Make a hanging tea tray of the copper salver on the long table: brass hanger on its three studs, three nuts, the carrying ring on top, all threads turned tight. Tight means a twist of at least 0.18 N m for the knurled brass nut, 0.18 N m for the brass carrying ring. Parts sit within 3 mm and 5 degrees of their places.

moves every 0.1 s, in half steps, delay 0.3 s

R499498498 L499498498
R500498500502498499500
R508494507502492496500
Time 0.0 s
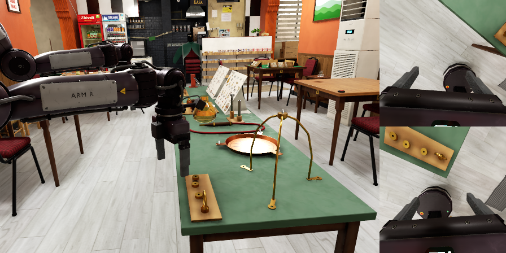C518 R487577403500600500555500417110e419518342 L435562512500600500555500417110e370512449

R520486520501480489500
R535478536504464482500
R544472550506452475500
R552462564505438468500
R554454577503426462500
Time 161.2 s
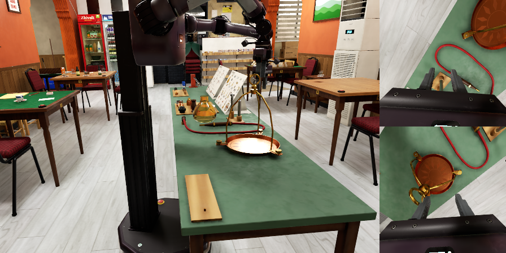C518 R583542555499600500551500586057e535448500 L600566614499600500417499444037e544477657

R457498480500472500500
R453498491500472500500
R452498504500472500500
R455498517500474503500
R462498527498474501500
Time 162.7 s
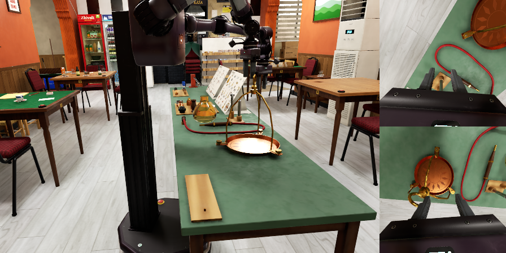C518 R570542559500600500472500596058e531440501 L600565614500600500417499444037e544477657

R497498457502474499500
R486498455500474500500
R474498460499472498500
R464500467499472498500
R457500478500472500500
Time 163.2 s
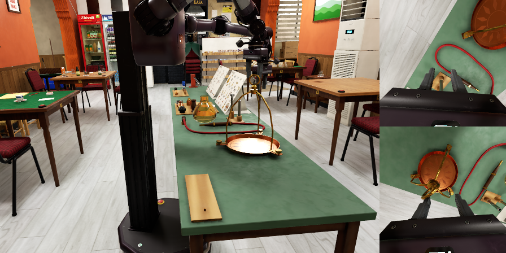C518 R574541551499600500445499583057e529437496 L600566614500600500417499444037e544477657

R454498490498472501500
R457498503498474501500e491486507
R464498515501474502500e493488513
R472498522501472502500
R481498528500472500500
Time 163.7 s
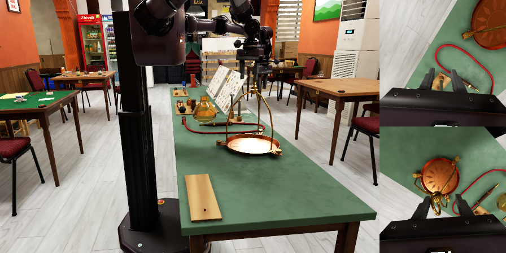C518 R565542545500600500426500567058e526433491 L600565613500600500417499444037e544477657

R495498529500472500500
R508498524500472500500
R519500515500472500500
R526500508502472499500
R529498495503472500500
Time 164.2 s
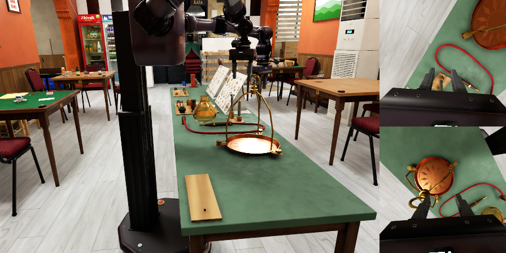C518 R560541551500600499411500545058e524430496 L600565613500600500417499444037e544477657

R529498482500472500500
R528498471502472499500
R522498463502472499500
R511498456499472498500
R499498453499474498500e496494478
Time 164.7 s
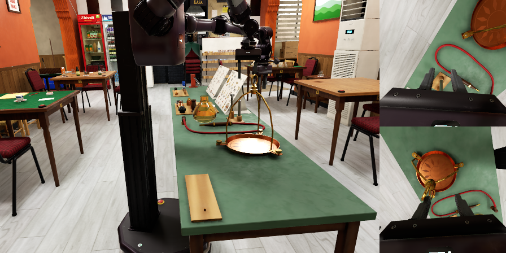C518 R567542551499600499401499516057e524430500 L600565614500600500417499444037e544477657

R487498454500474500500e499500466
R478500459500474500500e499502466
R482500476500484500500e501502482
R493498498e507506499
R517494525e516518521
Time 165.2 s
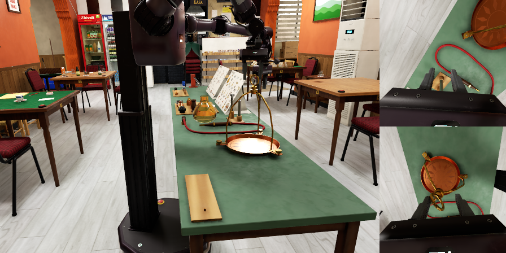C518 R569541541500600500400500492058e523428494 L600566614499600500417499444037e544477657

R534490544500500500460e521522540
R525492532500500500460e516516533
R506498511500502500460
R498500497
hold
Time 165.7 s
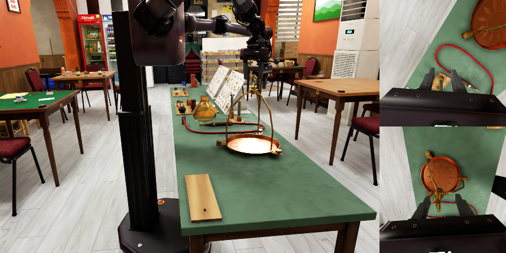C518 R572540543500600500401500485058e524430495 L600565614500600500417499444037e544477657

R498498497500500500460
R497498500500498500468
hold
R496500498500500500500
hold
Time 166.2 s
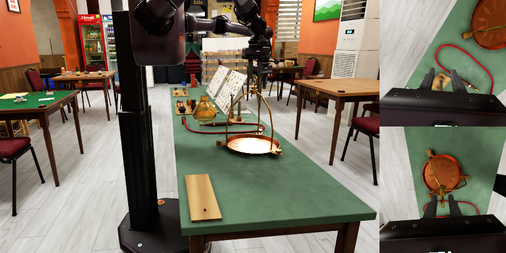C518 R573540545499600500401499485011e525431497 L600565613500600500417500444037e544477657

hold
R497500500500544500500
R497500500500590500500
R497500500500604500500
R497500500500604500500
R497500500500600500500
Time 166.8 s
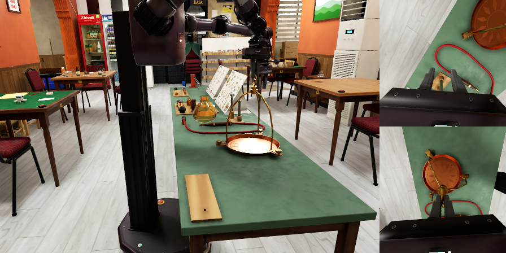C518 R573540545500600500400500499006e526432496 L600565614500600500417499444037e544477657

R497500500500594500500
R497500500500580500500
R497500500500566500500e508516494
R497500500500548500500
R497500500500532500500
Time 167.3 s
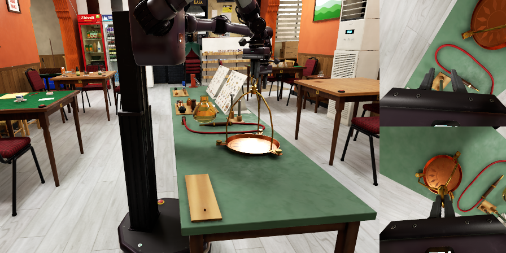C518 R573540545499600500441500581006e530440490 L600565613500600500417499444037e544477657

R497500500502518499500
hold
hold
R496500498500504500528
hold
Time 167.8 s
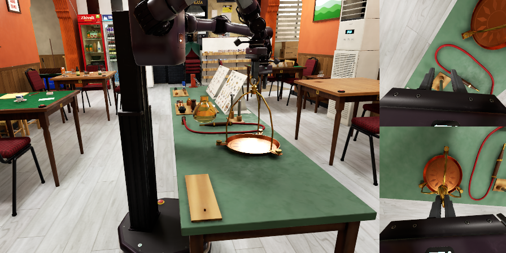C518 R573540545499600500476500597008e531442488 L600565614500600500417499444037e544477657

hold
hold
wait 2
R499494498
R499474498
R494454495
